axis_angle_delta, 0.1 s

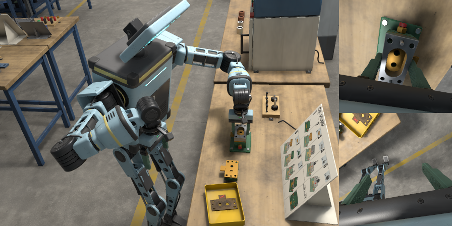R 340 -360 321, -1 0 -100, 0 -100 0, 110. L 455 162 72, 0 1 -100, -94 -33 0, 56. Base. Camera 956 -1090 1196, -48 65 -59, 85 52 -11

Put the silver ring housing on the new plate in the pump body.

right position: 0.0 0.0 0.0
left position: -0.1 0.0 0.0; rotation: 0.28 0.93 0.24 0.1; gripper: 6.9
